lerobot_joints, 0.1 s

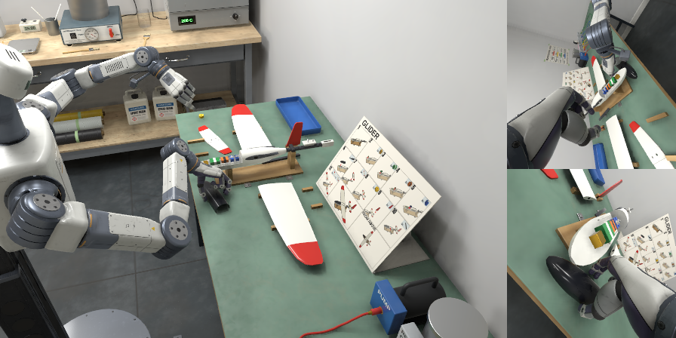R joints 53 0 -68 85 7 -102 53, 563 41 17, 2 -34 -94, 100 5 1, 62, tips 15 9 125, 23 87 126, 6 85 125, -10 40 66, -21 39 59. L joints 62 69 -46 102 106 -62 -73, 578 300 238, 58 -4 -81, -4 100 -7, 13, tips 15 -28 124, 15 -67 125, 6 -44 74, -10 -40 66, -21 -39 60. Torso joints 703. Base. Camera 228 -1019 1000, 33 71 -62, 91 -42 -1
{"right_j1.pos": 52.6, "right_j2.pos": 0.1, "right_j3.pos": -68.5, "right_j4.pos": 84.6, "right_j5.pos": 6.8, "right_j6.pos": -102.2, "right_j7.pos": 52.7, "right_grip.pos": 65, "right_thumb_x.pos": 14.8, "right_thumb_y.pos": 8.7, "right_thumb_z.pos": 124.6, "right_index_x.pos": 23.1, "right_index_y.pos": 87.1, "right_index_z.pos": 125.5, "right_middle_x.pos": 6.5, "right_middle_y.pos": 84.9, "right_middle_z.pos": 125.0, "right_ring_x.pos": -9.8, "right_ring_y.pos": 39.9, "right_ring_z.pos": 66.2, "right_little_x.pos": -21.3, "right_little_y.pos": 39.3, "right_little_z.pos": 59.3, "left_j1.pos": 62.2, "left_j2.pos": 68.6, "left_j3.pos": -45.6, "left_j4.pos": 101.5, "left_j5.pos": 105.5, "left_j6.pos": -61.5, "left_j7.pos": -72.9, "left_grip.pos": 13, "left_thumb_x.pos": 14.6, "left_thumb_y.pos": -27.5, "left_thumb_z.pos": 123.7, "left_index_x.pos": 15.3, "left_index_y.pos": -66.6, "left_index_z.pos": 125.2, "left_middle_x.pos": 6.2, "left_middle_y.pos": -43.6, "left_middle_z.pos": 74.4, "left_ring_x.pos": -9.8, "left_ring_y.pos": -40.1, "left_ring_z.pos": 66.3, "left_little_x.pos": -21.4, "left_little_y.pos": -39.4, "left_little_z.pos": 59.6, "t1.pos": 703.5, "forward.pos": 0.0, "left.pos": 0.0, "turn_left.pos": 0.0}

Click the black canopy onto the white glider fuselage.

{"right_j1.pos": 52.8, "right_j2.pos": -0.3, "right_j3.pos": -68.8, "right_j4.pos": 83.9, "right_j5.pos": 7.2, "right_j6.pos": -102.0, "right_j7.pos": 52.9, "right_grip.pos": 64, "right_thumb_x.pos": 14.9, "right_thumb_y.pos": 8.2, "right_thumb_z.pos": 124.6, "right_index_x.pos": 25.1, "right_index_y.pos": 83.7, "right_index_z.pos": 125.6, "right_middle_x.pos": 6.5, "right_middle_y.pos": 85.1, "right_middle_z.pos": 125.1, "right_ring_x.pos": -9.9, "right_ring_y.pos": 39.6, "right_ring_z.pos": 65.7, "right_little_x.pos": -21.3, "right_little_y.pos": 39.5, "right_little_z.pos": 59.5, "left_j1.pos": 62.1, "left_j2.pos": 68.6, "left_j3.pos": -45.6, "left_j4.pos": 101.4, "left_j5.pos": 105.6, "left_j6.pos": -61.5, "left_j7.pos": -73.0, "left_grip.pos": 13, "left_thumb_x.pos": 14.7, "left_thumb_y.pos": -27.3, "left_thumb_z.pos": 123.8, "left_index_x.pos": 15.2, "left_index_y.pos": -66.3, "left_index_z.pos": 125.1, "left_middle_x.pos": 6.3, "left_middle_y.pos": -43.4, "left_middle_z.pos": 74.2, "left_ring_x.pos": -9.9, "left_ring_y.pos": -40.0, "left_ring_z.pos": 66.2, "left_little_x.pos": -21.2, "left_little_y.pos": -39.4, "left_little_z.pos": 59.7, "t1.pos": 703.7, "forward.pos": -0.1, "left.pos": 0.0, "turn_left.pos": 0.0}
